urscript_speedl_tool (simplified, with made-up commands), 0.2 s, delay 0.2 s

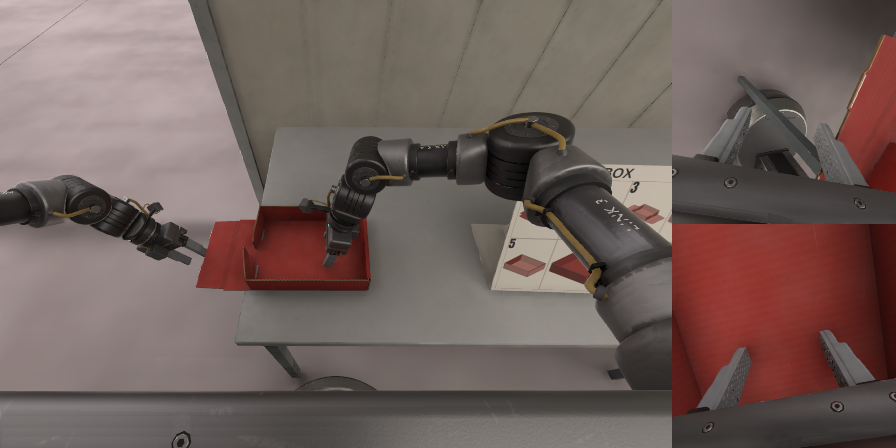R -20 631 369, -26 96 0, 0 0 100, 73. L -372 675 369, 50 86 0, 86 -50 0, 66. Base. Head 0 55. Camera 1448, 0 82 58, 100 0 0

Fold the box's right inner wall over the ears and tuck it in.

right: speedl(in_tool([0.000, 0.000, 0.000, 0.00, 0.00, 0.00]), a=5)
right: rq_move(87)
left: speedl(in_tool([-0.001, 0.054, -0.068, 0.00, 0.00, 0.00]), a=5)
left: rq_move(102)
set_base([0.000, 0.000, 0.00])
set_head([0.00, 0.00])
